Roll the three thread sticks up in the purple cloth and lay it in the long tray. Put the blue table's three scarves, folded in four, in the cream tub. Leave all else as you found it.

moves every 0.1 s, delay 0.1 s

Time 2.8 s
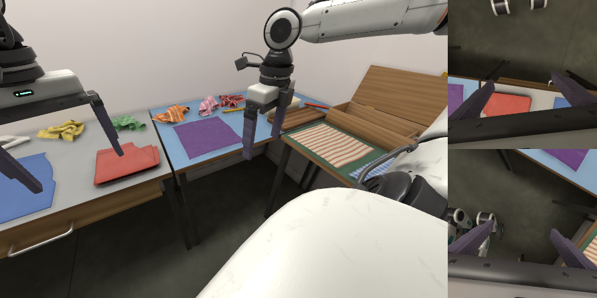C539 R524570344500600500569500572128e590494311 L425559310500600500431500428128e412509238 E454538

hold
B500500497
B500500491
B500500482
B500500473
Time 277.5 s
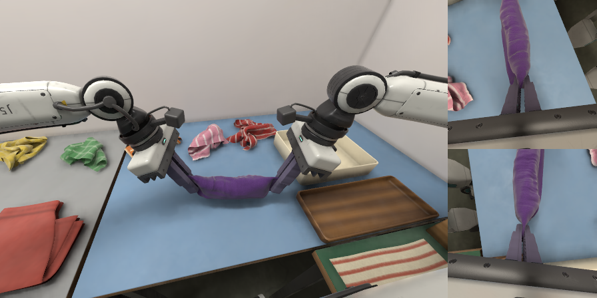C542 R530590313474597498507504600004e617532290 L478589313539592502500502400008e391518267 E485542

B500500493
B500500494
B500500494
B500500495
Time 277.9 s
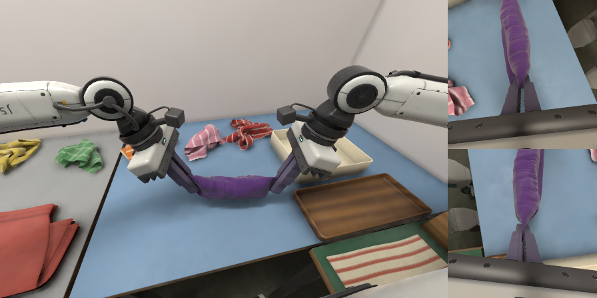C542 R530590313474597498507504600004e617532290 L478589313539592502500502400008e391518267 E485542

B500500495
B500500496
B500500496
B500500497
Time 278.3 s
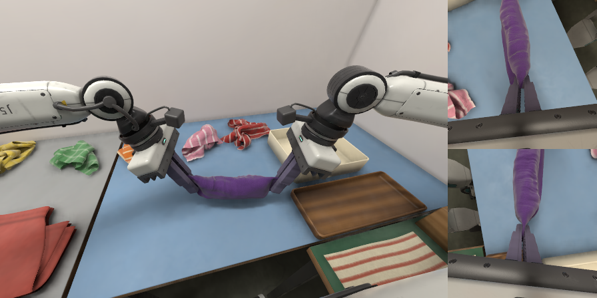C542 R530590313474597498507504600004e617532289 L478589313539592502500502400008e391518267 E485542

B500500498
hold
B500500499
hold
hold
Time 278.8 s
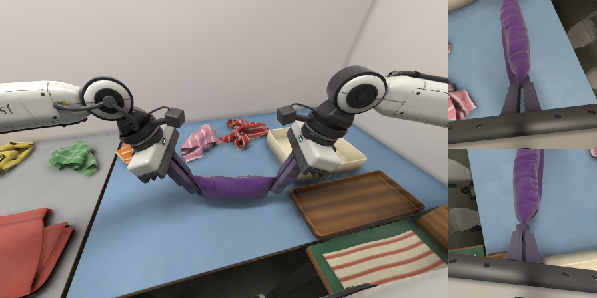C542 R530590313474597498507504600004e617532289 L478589313539592502500502400008e391518267 E485542

B500500499
B500500498
B500500497
B500500497
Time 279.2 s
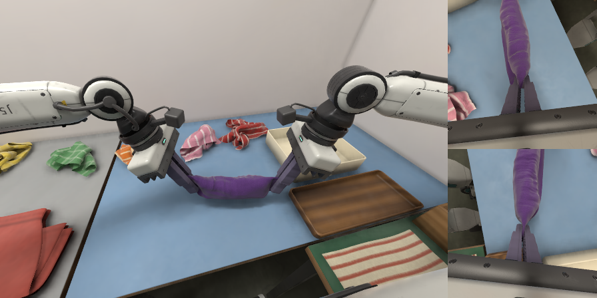C542 R530590313474597498507504600004e617532290 L478589313539592502500502400008e391518267 E485542

B500500497
B500500496
B500500495
B500500495
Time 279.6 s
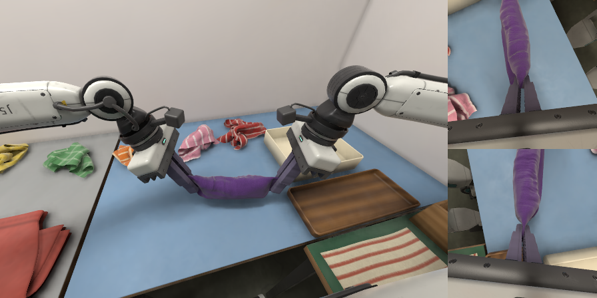C542 R530590313474597498507504600004e617532289 L478589313539592502500502400008e391518267 E485542

B500500494
B500500494
B500500493
B500500493
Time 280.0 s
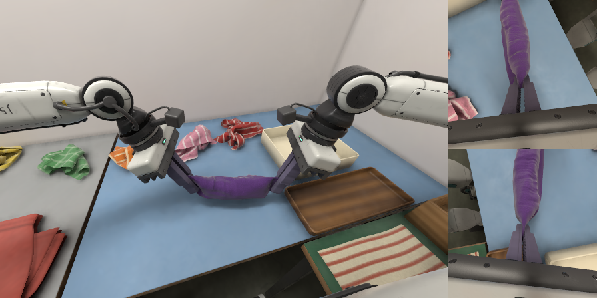C542 R530590313474597498507504600004e617532290 L478589313539592502500502400008e391518267 E485542

B500500492
B500500492
B500500492
B500500492
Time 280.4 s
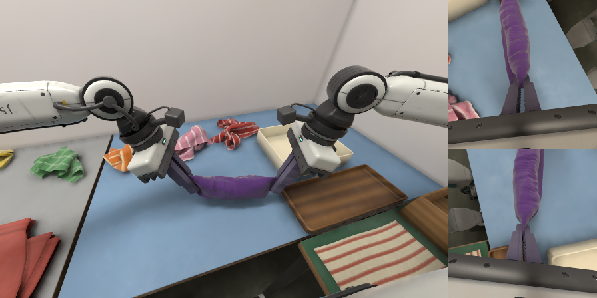C542 R530590313474597498507504600004e617532290 L478589313539592502500502400008e391518267 E485542

B500500492
B500500492
B500500491
B500500491
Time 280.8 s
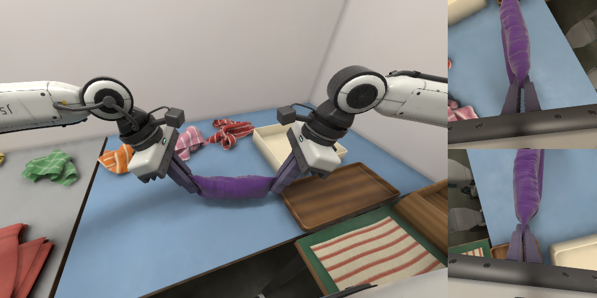C542 R530590313474597498507504600004e617532290 L478589313539592502500502400008e391518267 E485542

B500500491
B500500492
B500500492
B500500492
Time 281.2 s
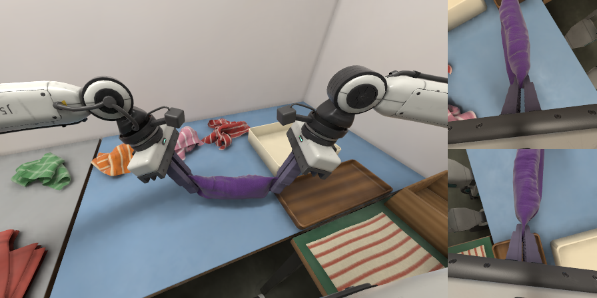C542 R530590313474597498507504600004e617532290 L478589313539592502500502400008e391518267 E485542

B500500492
B500500492
B500500492
B500500493
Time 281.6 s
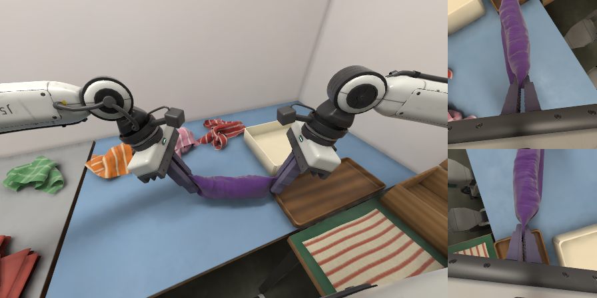C542 R530590313474597498507504600004e617532289 L478589313539592502500502400008e391518267 E485542

B500500494
B500500494
B500500494
B500500495
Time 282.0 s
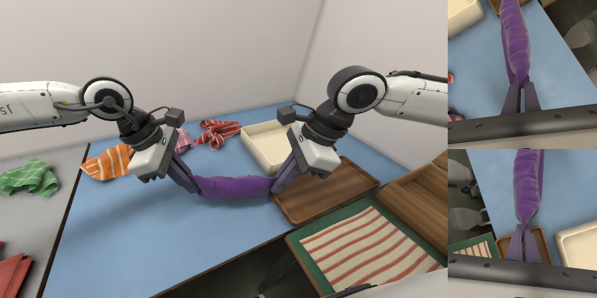C542 R530590313474597498507504600004e617532290 L478589313539592502500502400008e391518267 E485542

B500500496
B500500496
B500500496
hold
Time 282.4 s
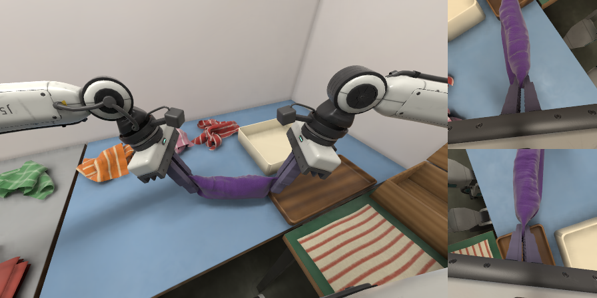C542 R530590313474597498507504600004e617532290 L478589313539592502500502400008e391518267 E485542

B500500498
hold
hold
hold
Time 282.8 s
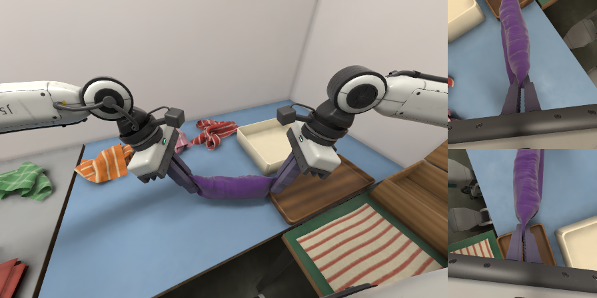C542 R530590313474597498507504600004e617532289 L478589313539592502500502400008e391518267 E485542

B500500499
B500500498
B500500497
B500500497
B500500496
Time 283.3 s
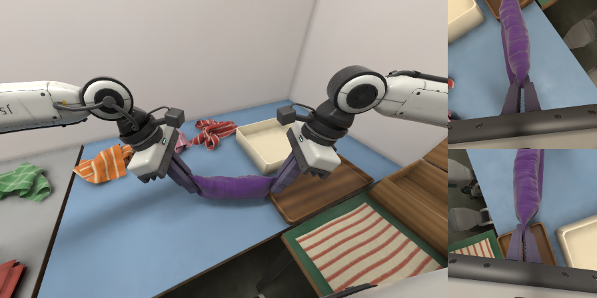C542 R530590313474597498507504600004e617532290 L478589313539592502500502400008e391518267 E485542

B500500495
B500500495
B500500494
B500500493
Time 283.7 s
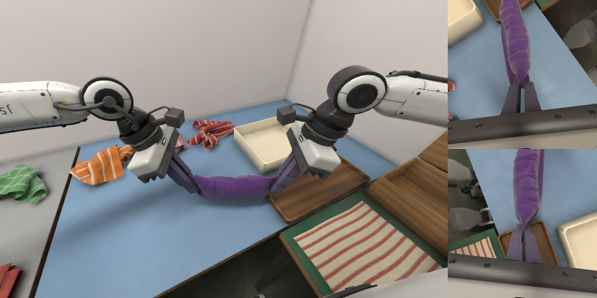C542 R530590313474597498507504600004e617532289 L478589313539592502500502400008e391518267 E485542

B500500493
B500500493
B500500492
B500500492
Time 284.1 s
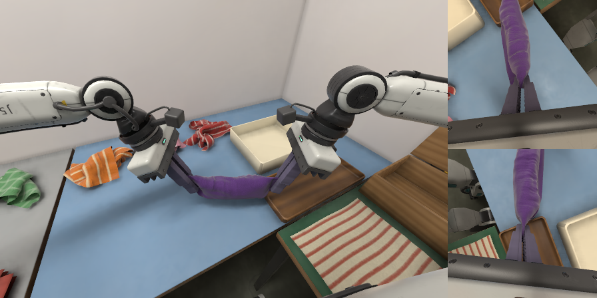C542 R530590313474597498507504600004e617532290 L478589313539592502500502400008e391518267 E485542

B500500492
B500500491
B500500491
B500500492
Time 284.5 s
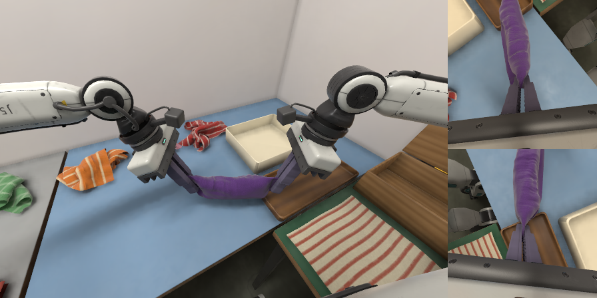C542 R530590313474597498507504600004e617532290 L478589313539592502500502400008e391518267 E485542

B500500492
B500500492
B500500492
B500500493
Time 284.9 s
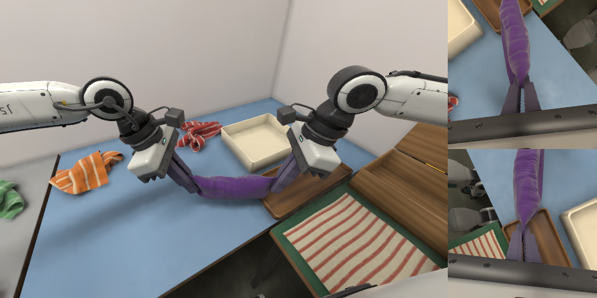C542 R530590313474597498507504600004e617532290 L478589313539592502500502400008e391518267 E485542

B500500493
B500500494
B500500494
B500500495
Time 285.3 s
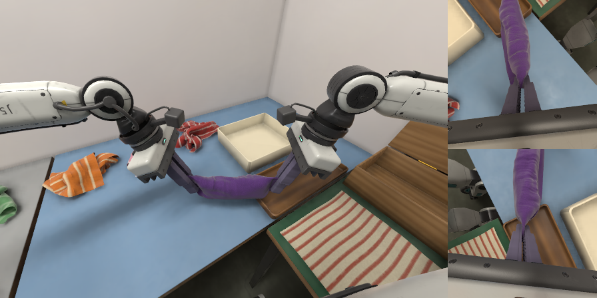C542 R530590313474597498507504600004e617532290 L478589313539592502500502400008e391518267 E485542

B500500496
B500500497
B500500497
hold
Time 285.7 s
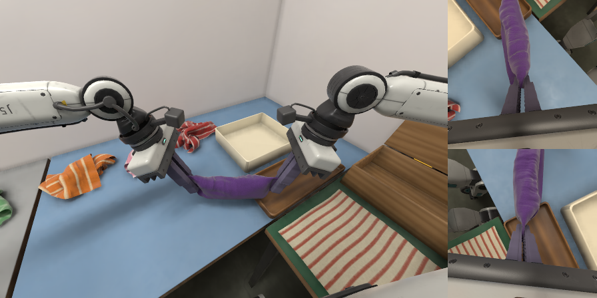C542 R530590313474597498507504600004e617532290 L478589313539592502500502400006e391518267 E485542

hold
hold
hold
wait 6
R504500502499499500500 L504500500499499500500
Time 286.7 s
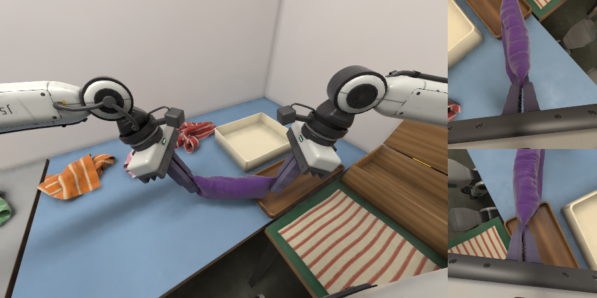C542 R530590313474597498507504600004e617532289 L478589313539592502500502400005e391518267 E485542

R509500505498497500500 L510500500498497500500
R514500508497496500500 L516500500497496499500
R518500510496495499500 L520499501496494499500
R522500512495493499500 L524500500495493499500
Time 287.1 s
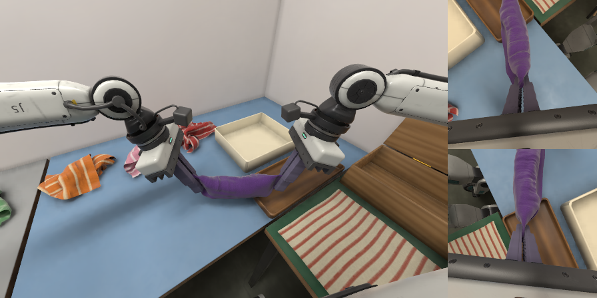C542 R534590315475597493502508600004e619532288 L483589313539592500505498400005e396518271 E485542

R526500515494492499500 L528500500494492499500
R527500515494492498500 L529500500494492499500
R527500514494492498500 L529499501494492499500
R526500515494492498500 L529499501494492498500
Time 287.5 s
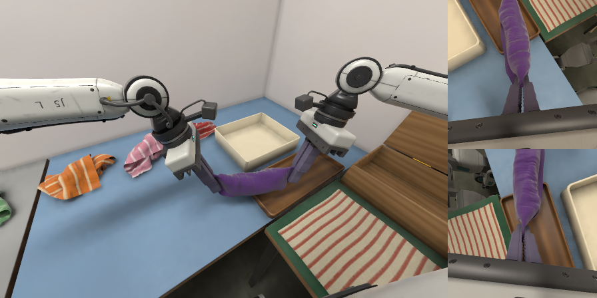C542 R545590322478596481490517598004e618533288 L495589313540591497517489402005e406518277 E485542

R526500515494492499500 L529500500494492498500
R526500515494492499500 L528501501494492499500
R526500514494492498500e492497509 L528500501494492499500e523499508
R524501513494493497500e490496512 L526500500493493498500e521501507
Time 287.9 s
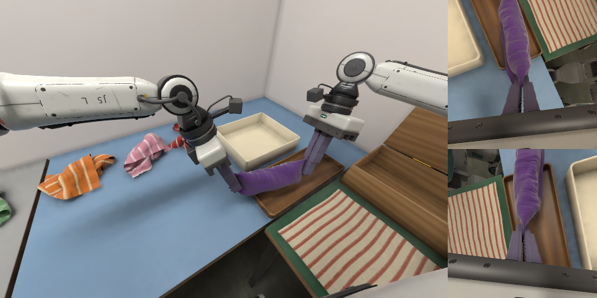C542 R557590329482593469478527594004e616533292 L508589314543590493528479406005e416518281 E485542

R521501512493494496500e488497513 L524501500493493497500
R519502511492494496500 L523502501493494496500
R518503511492494496500 L522502502492494495495
R518503511492494496500 L522502502492494495500
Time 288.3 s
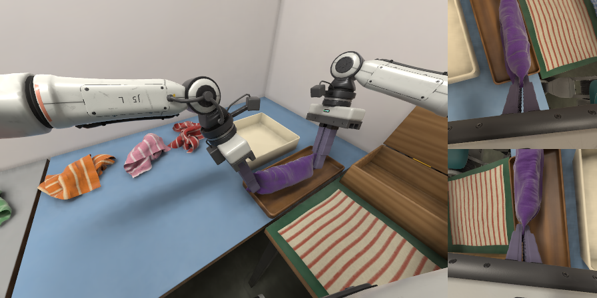C542 R566590333489590458471537588004e611533297 L518590314547588488536469412005e422521283 E485542

R517503510492494496500e480497517 L521502502492495496500
R517503510492494495500e476488518 L521502501492495496500
R517502510493495495500e475484517 L521502501492494496500
R516501509494495496500e474484516 L520502502493495496500
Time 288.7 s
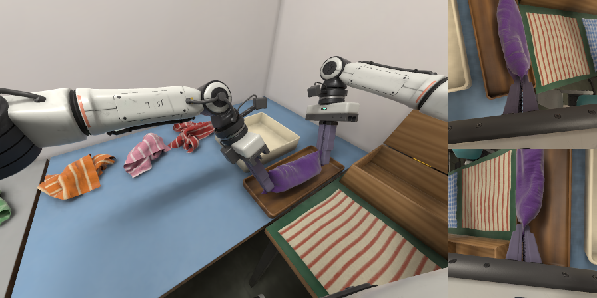C542 R574592339500583445466552578004e599529306 L528591315555581480541454421003e431528286 E485542

R514501508494496497500e473487514 L517502502494496497500
R510500507496497498500e476490513 L512501501495497498500
R507500505497497498500e482495508 L508500500497497498500
R504500502e491499504 L504500500
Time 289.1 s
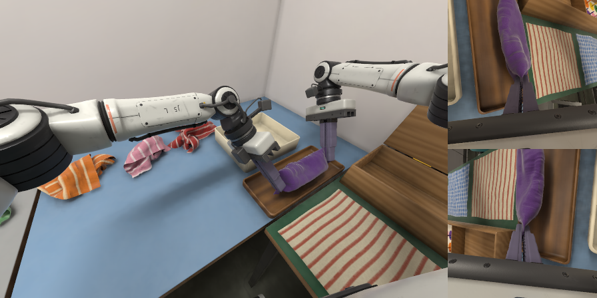C542 R579592342506579439464559573004e590525311 L535591315559578477543446428003e435531287 E485542

hold
hold
R500500500 L500499500499500500500
hold
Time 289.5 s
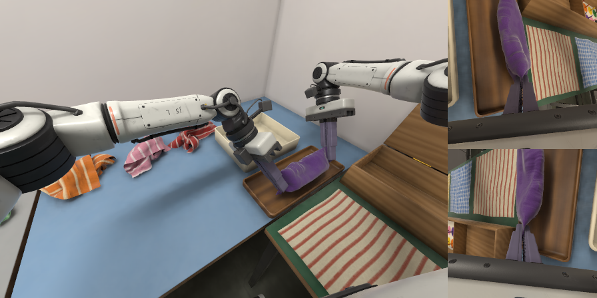C542 R580592342508578438464560571004e588524312 L536591315560577477544445429003e435532287 E485542

L500500500
hold
L500501499
R500501499 L500501499499500499500
R499502499 L499502499498500499500
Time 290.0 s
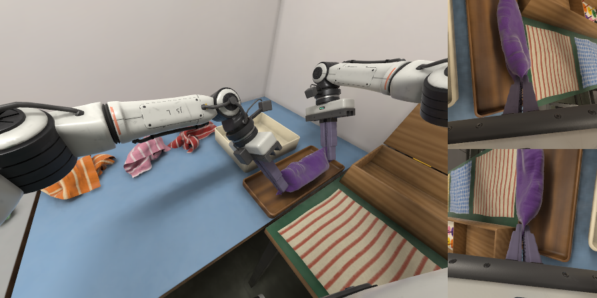C542 R580592342508578438464560571004e588525312 L536592315560576476543444430003e435532287 E485542

R499503499 L498503499498500499500
R499504498 L498503498497500498500
R499504498 L498503498497500498500
R498504499 L498504499497500498500
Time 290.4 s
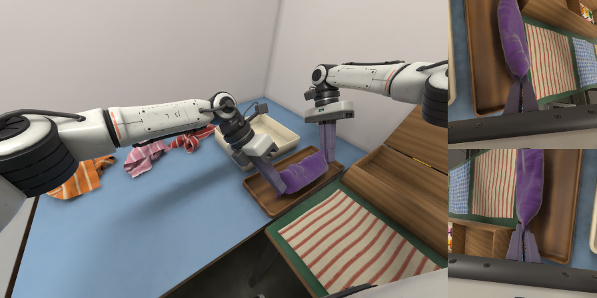C542 R580594342508578438464560571004e589525311 L535593315562574473542440432003e435534287 E485542

R497504499 L498504500
R497504500 L498504501498500499500
R498504501 L498504501498500499500
R498505502 L498504501498500499500
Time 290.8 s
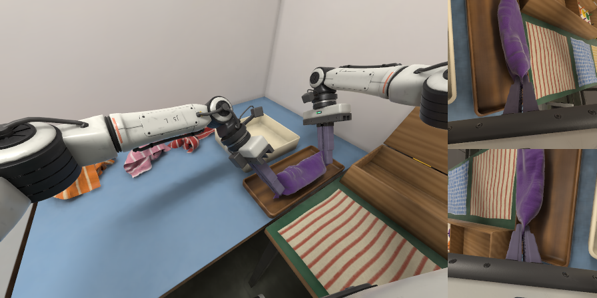C542 R579596341508578438464560571004e589526312 L534595315563572471541437434003e434537287 E485542

R497504502 L497504502
R497503502 L497504502499500499500
R497504503 L497504502
R497504503 L497503503
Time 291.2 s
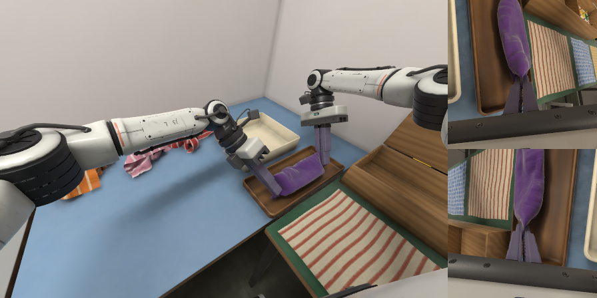C542 R578597342508578438464560571004e587527312 L533597316564570470540435435003e434540287 E485542

R497503503 L497503503
R497503503 L497503503
R497503504 L497504504
R497503504 L497504504
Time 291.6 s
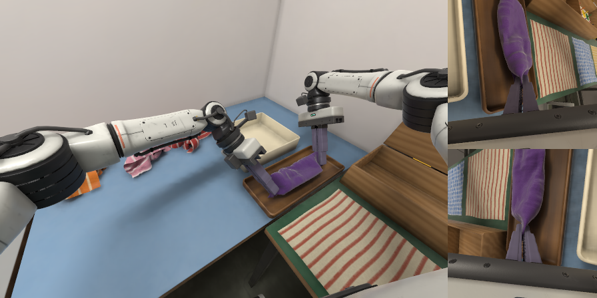C542 R576599344508578438464560571004e584529314 L532598317564570470540435435003e434541287 E485542

R497503504 L497503503
R498503504 L498502503
R498503504 L498502504
R498502504 L498503504500500501500
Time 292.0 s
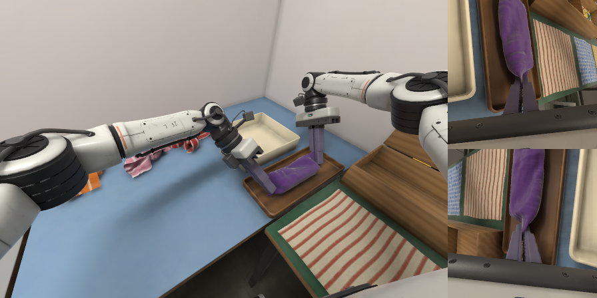C542 R575600346508578438464560571004e582531315 L531599319564570470540435435003e434542287 E485542

R498502504 L497502504
L498501502501500500500
hold
R500500500
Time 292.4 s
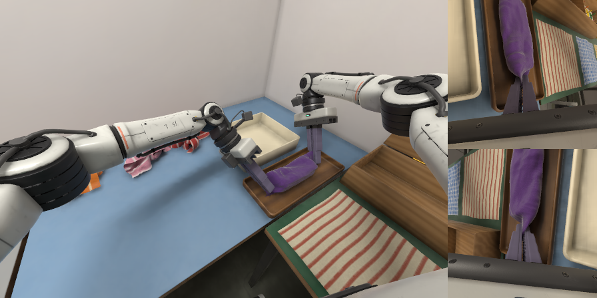C542 R575601347508578438464560571004e579532316 L530600320564571470540436434003e435542287 E485542

hold
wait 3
L500500501
hold
hold
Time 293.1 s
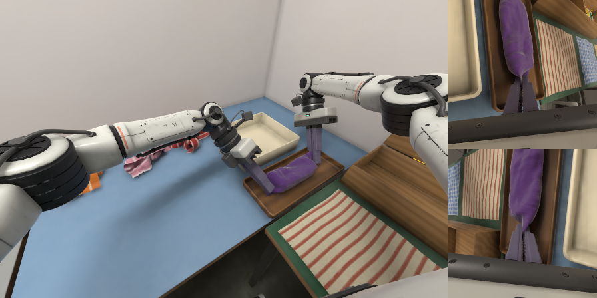C542 R575601347508578438464560571004e579532316 L530600320564571470540436434003e435542287 E485542

R500500500500500500516 L500500500500500500517
hold
R500499501
hold
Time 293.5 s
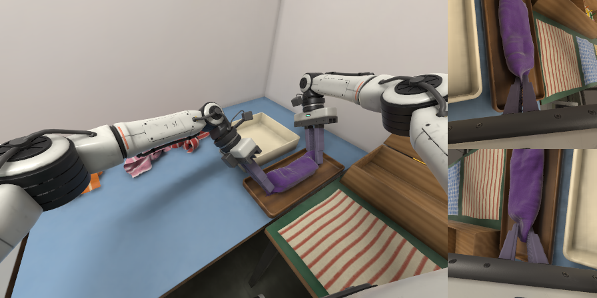C542 R575601347508578438464560571020e579532316 L530600320564571470540436434003e435542287 E485542

hold
hold
hold
hold
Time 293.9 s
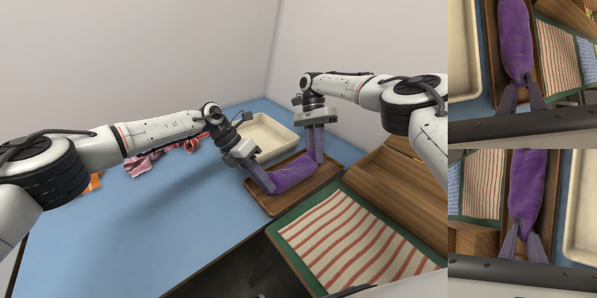C542 R575601347508578438464560571020e579532316 L530600320564571470540436434020e435542287 E485542

L500499500
L499499500
R499499500 L499499501
R499499501 L500499501500500500497
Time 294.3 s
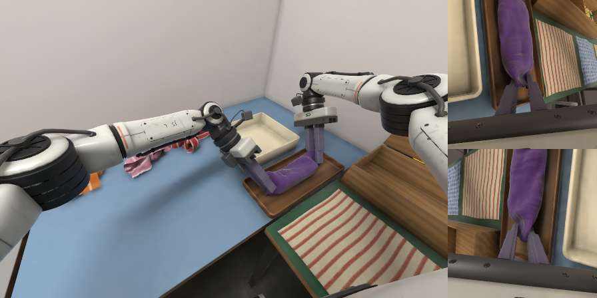C542 R575601347508578438464560571020e579532316 L530600320564571470540436434020e435542287 E485542

L500499500500500500490
R500499500 L500499500500500500497
L500499501500500500507
hold
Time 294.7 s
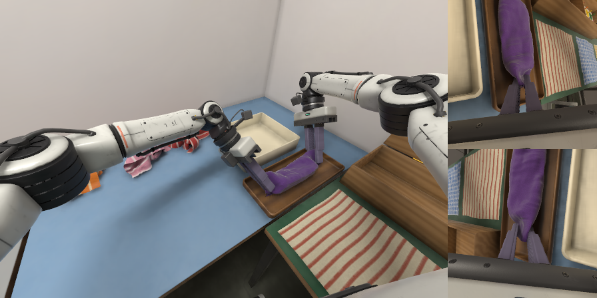C542 R574600347508578438464560571020e578532316 L530600321564571470540436434010e435542287 E485542

L500500500
hold
hold
hold
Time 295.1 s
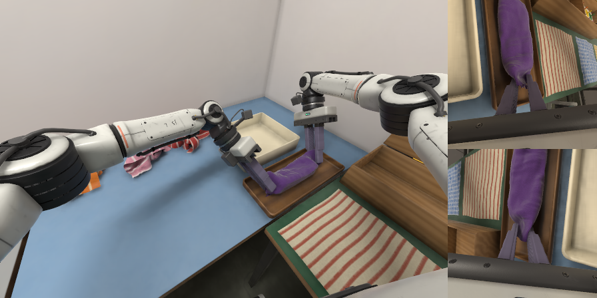C542 R574600347508578438464560571020e578532316 L530600320564571470540436434019e435542287 E485542

hold
R502499502 L498499499
R503499503 L495498499
R505498504499500500500e485501504 L493497498
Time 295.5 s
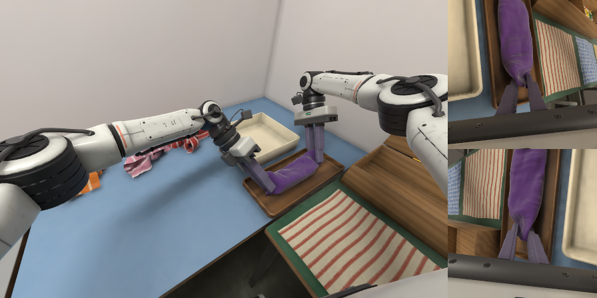C542 R575600348508578438464560571020e578532316 L529599320564571470540436434019e434542287 E485542

R507496507500500500500e479498505 L491496497
R505494508e484497502 L489494498
R502496504e494499500 L490492498
Re500499500 L495495498
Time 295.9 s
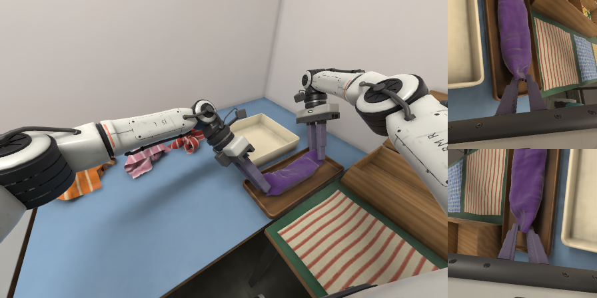C542 R577600350508578438464560571020e571535318 L524599319564571470540436434019e429541287 E485542

hold
L500500500
hold
hold
